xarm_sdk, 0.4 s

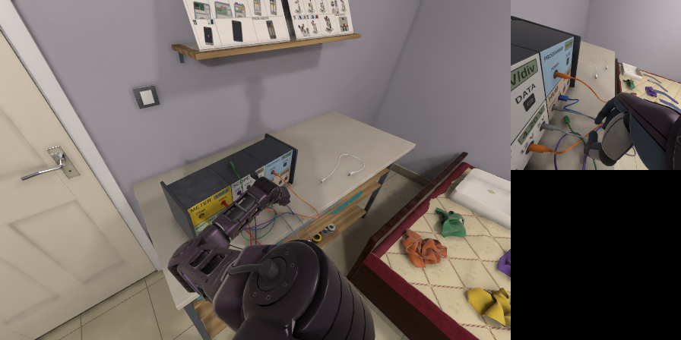R 234 -604 917, 34 -22 -92, -65 -76 -6, 6, tips 14 26 90, 15 52 91, 6 36 62, -8 34 55, -18 33 49. Base. Head -66 39. Camera 84 -82 1501, 31 -71 -63, -92 -40 0
arm.set_servo_cartesian([234.2, -603.9, 917.2, -176.5, -23.4, -41.9])
arm.set_gripper_position(58)
arm.move_thumb(14.3, 26.2, 90.2)
arm.move_index(14.9, 52.4, 91.2)
arm.move_middle(5.7, 36.3, 61.7)
arm.move_ring(-8.1, 33.8, 55.0)
arm.move_little(-17.7, 32.5, 49.4)
base.move(0.0, 0.0, 0.0)
head.move(-66.4, 39.0)

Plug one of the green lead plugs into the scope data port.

arm.set_servo_cartesian([213.5, -571.7, 845.7, -179.9, -32.0, -54.2])
arm.set_gripper_position(116)
arm.move_thumb(14.3, 22.8, 89.7)
arm.move_index(14.7, 55.4, 91.8)
arm.move_middle(5.7, 36.3, 61.3)
arm.move_ring(-8.1, 33.9, 54.7)
arm.move_little(-17.6, 32.5, 49.5)
base.move(-0.1, -0.2, 0.0)
